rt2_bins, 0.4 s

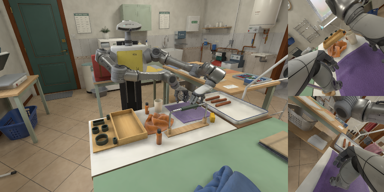R 449 345 844, -1 3 -100, -17 98 3, 38, tips 14 24 134, 25 77 135, 6 78 135, -11 79 131. L 625 375 888, 0 -4 -100, -17 98 -4, 37, tips 14 -24 134, 25 -77 135, 7 -78 135, -11 -79 131. Base. Camera 1399 -105 1344, -90 15 -41, 18 98 -3

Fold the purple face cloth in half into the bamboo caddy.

0 128 128 113 128 128 128 162 128 128 128 128 128 128 128 128 128 128 128 128 128 128 84 128 128 128 164 128 128 128 128 128 128 128 128 128 128 128 128 128 128 128
